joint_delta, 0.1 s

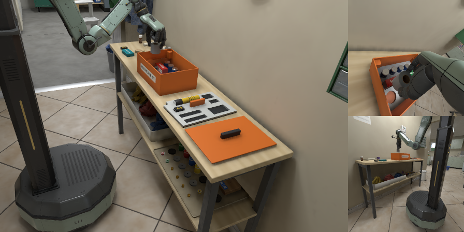R joints -11 13 118 -34 -108 45, 579 -6 976, 1 1 -100, 62 -78 0, 31, tips 19 21 149, 19 89 150, 8 54 76, -13 51 67. Torso joints 683. Base. Camera -27 -1326 1471, 41 72 -55, 89 -46 6

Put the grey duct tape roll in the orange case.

R553455534521531470484t502518497i502483497m500500500r500500500
